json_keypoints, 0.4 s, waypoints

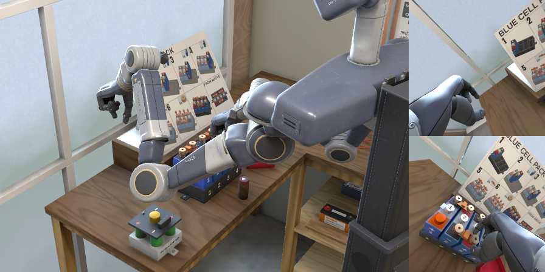R 490 14 146, 0 0 -100, 96 28 0, 13, tips 11 27 124, 20 65 125, 7 45 70, -10 42 62, -21 41 56. L 546 334 324, 0 0 -100, -97 -26 0, 14, tips 15 -26 125, 15 -67 125, 6 -44 74, -10 -40 66, -22 -39 59. Base. Camera -666 954 1085, 68 -51 -52, -60 -80 1
{"right": {"points": [489.9, 13.9, 265.7, 474.0, 9.3, 145.7, 505.7, 18.7, 145.7], "thumb": [10.6, 26.9, 124.0], "index": [20.2, 64.9, 125.1], "middle": [6.9, 45.1, 69.6], "ring": [-10.2, 42.1, 61.9], "little": [-21.4, 40.7, 56.1]}, "left": {"points": [545.9, 334.0, 443.7, 530.1, 329.7, 323.7, 562.7, 338.5, 323.8], "thumb": [15.4, -26.5, 124.6], "index": [15.3, -66.9, 125.2], "middle": [6.5, -43.6, 74.1], "ring": [-9.7, -40.0, 65.8], "little": [-21.5, -38.8, 59.4]}, "base": [0.0, 0.0, 0.000]}

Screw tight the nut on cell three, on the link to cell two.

{"right": {"points": [491.0, 13.5, 266.1, 480.9, 11.1, 146.1, 500.1, 16.7, 146.1], "thumb": [8.0, 42.1, 123.2], "index": [24.7, 50.0, 122.2], "middle": [6.9, 45.0, 68.8], "ring": [-10.2, 42.1, 62.0], "little": [-21.0, 40.8, 56.0]}, "left": {"points": [546.6, 333.5, 444.0, 530.7, 329.2, 323.9, 563.5, 338.1, 324.1], "thumb": [15.5, -26.3, 124.7], "index": [15.1, -66.8, 125.1], "middle": [6.4, -43.6, 73.8], "ring": [-9.7, -40.2, 65.7], "little": [-21.1, -38.8, 58.7]}, "base": [0.2, -0.3, 0.000]}
